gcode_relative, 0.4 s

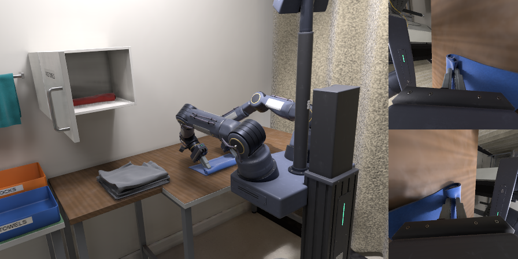R 469 -112 26, -77 -4 -64, -64 -4 77, 12. L 455 110 27, -77 -5 -64, 64 4 -77, 6. Base. Camera -726 942 665, 81 -52 -28, -55 -83 -6

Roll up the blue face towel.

T1 G91 G1 X-1.3 Y0.3 Z1.3 A0.0 B0.0 C0.0 S24.1
T2 G91 G1 X0.0 Y0.0 Z0.0 A0.0 B0.0 C0.0 S4.7
